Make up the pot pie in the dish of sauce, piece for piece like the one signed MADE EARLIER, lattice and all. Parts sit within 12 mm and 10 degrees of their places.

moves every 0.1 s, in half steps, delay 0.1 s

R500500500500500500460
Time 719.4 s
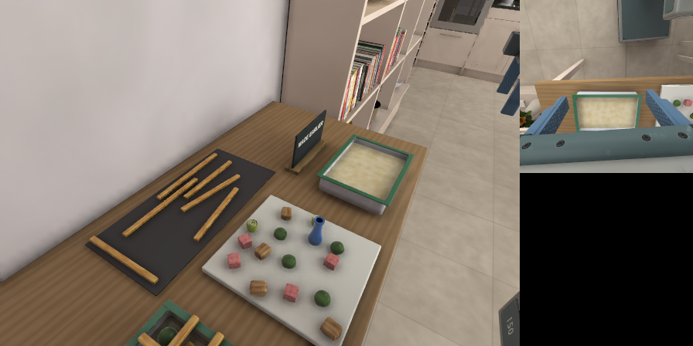C539 R629556385500600500450500414110e618485298

R486506495500502500460
R466516488500504500460
R441528479500506500467
R422540471500508500500
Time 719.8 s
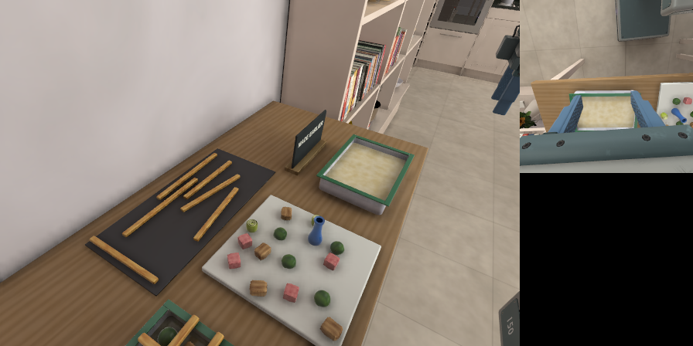C539 R622559382500600500447499415043e618485296

R410546468500510500500
R406546466500510500500
R404546468500510500500e469506483
R406548466500512500500e458508485
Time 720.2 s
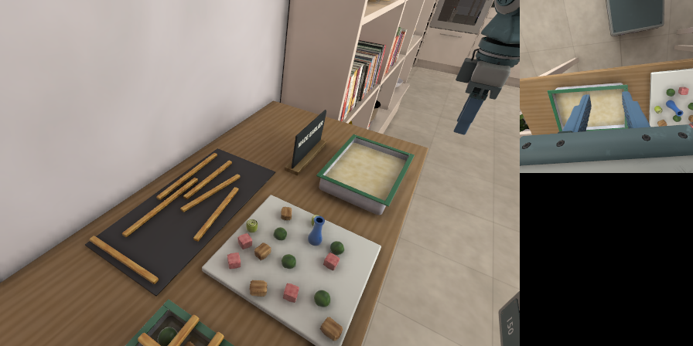C539 R603569376500600500441500419044e614485292

R403548466501512502500e453510485
R403548466501510502500
R406548466500510500500
R406548466500510500500
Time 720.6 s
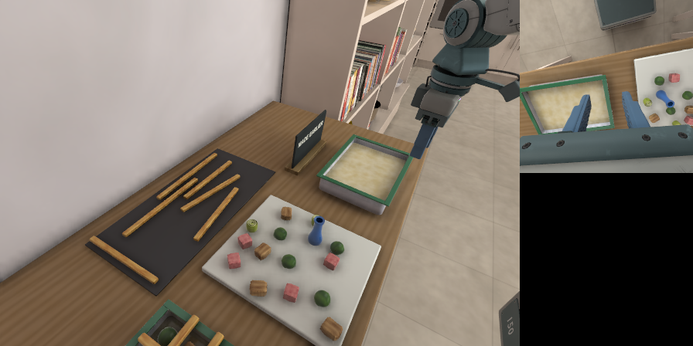C539 R582580369500600500435500424044e603488290

R406548466498510501500
R406548466498510501500
R404548468500510500500e435534484
R403548466501512502500e435536482
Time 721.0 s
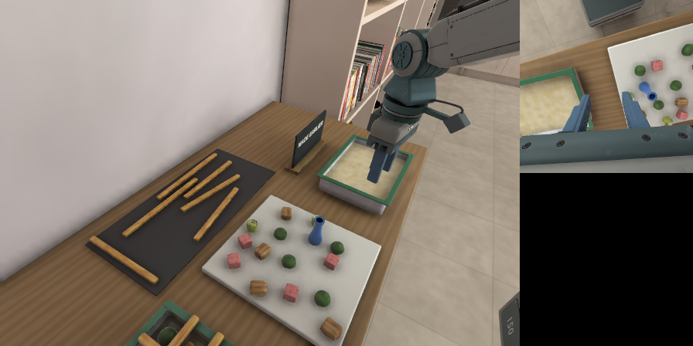C539 R562590362501600500429500430044e590494287

R406548466501512502500e438538482
R410546468501510502500e443538485
R424546473498508501500e450538491
R444544480498506501500
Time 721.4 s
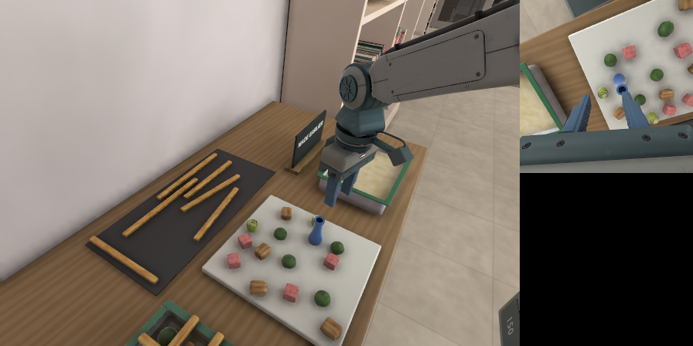C539 R543600355500600500424500435044e577503284

R471532489
R489516496
hold
hold
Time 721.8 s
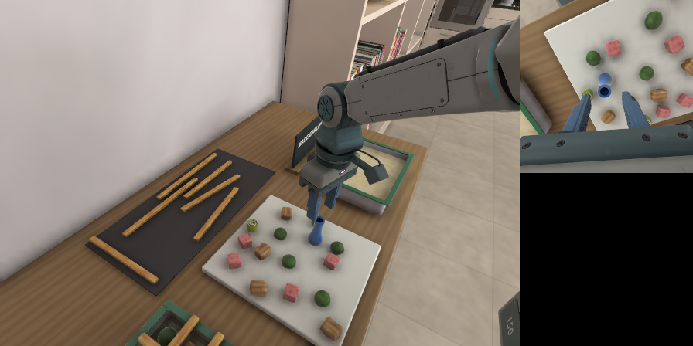C539 R539604354500600500423500436044e574506284

R503502500
R504520502
R504540502
R501558502
R501566502
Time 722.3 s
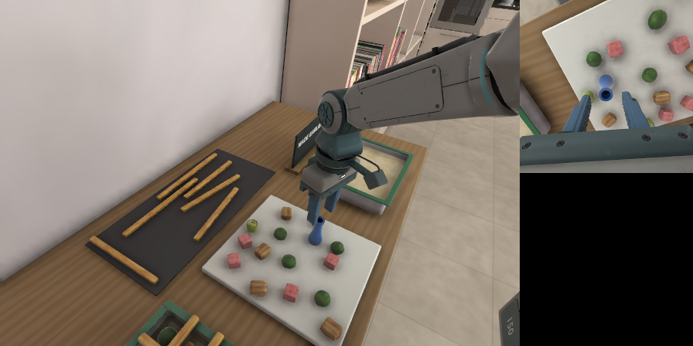C539 R540610354500600500423500436044e571508286

R503564500
R503558500500500500497e475528510
R500544500
R499532498
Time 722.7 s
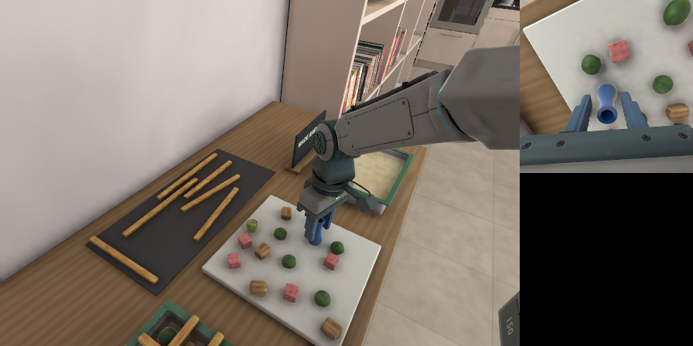C539 R540623354500600500423500436041e566514288

R500516500
hold
hold
R500500500500500500497
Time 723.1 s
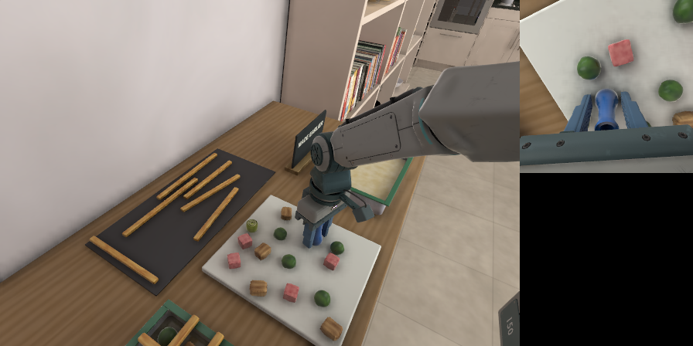C539 R540626354500600500423500436041e565515289

hold
R500500500500500500497
hold
R500498500500500500497
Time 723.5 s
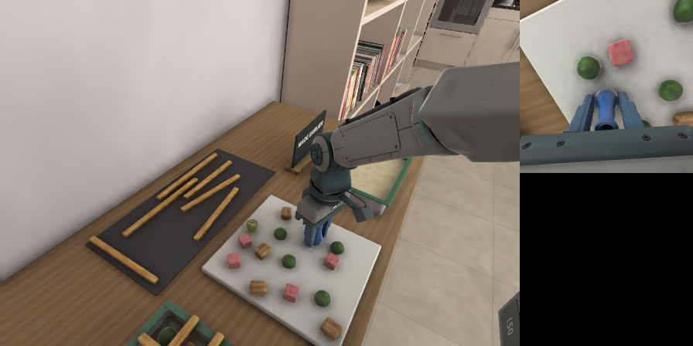C539 R540626354500600500423500436035e565515289

hold
R500500500500500500497
hold
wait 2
R501474502
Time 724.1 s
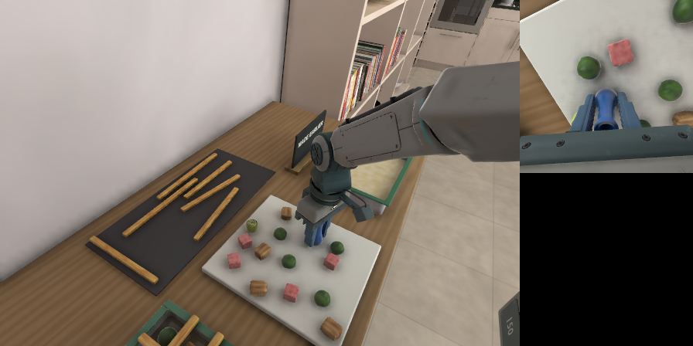C539 R540626354500600500423500436031e565515289

R506450508500502500500
R526444533501504502500
R546456560500508500500
R561470582500510500500e511496544
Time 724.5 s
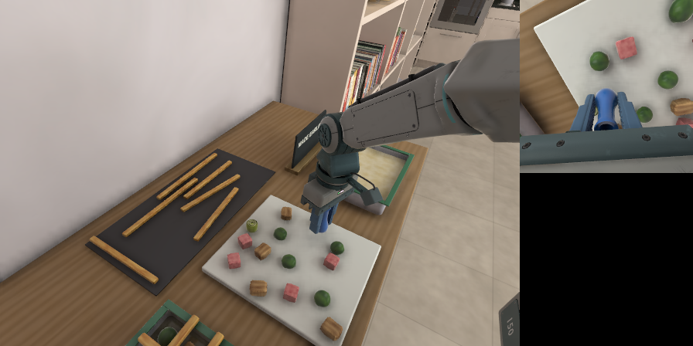C539 R545616360500600500421500439031e570510291

R565480588500510500500
R569486590500512500500
R569488590500512500500
R569490590502512499500
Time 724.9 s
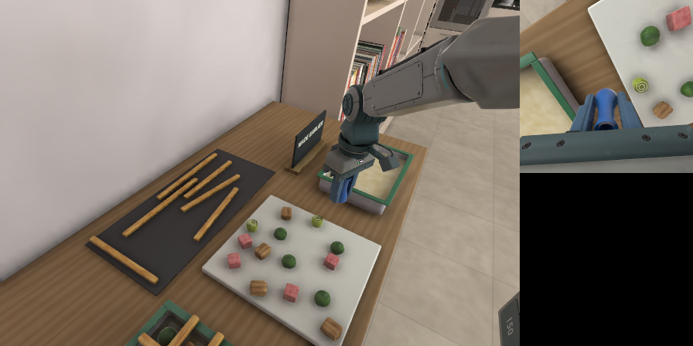C539 R559613379500600500416499446031e573511304

R567494590502510499500e507520568
R568496592500510500500e508526570
R569496590500512500500e513528573
R568496589500512500500e519528574
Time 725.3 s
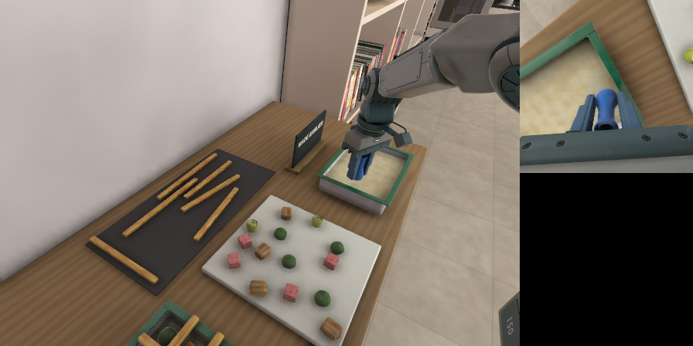C539 R574611399500600500412500453031e575516319

R565498584500510500500e522528571
R552510568500508500500e518528559
R537518548500506500500
R517514525
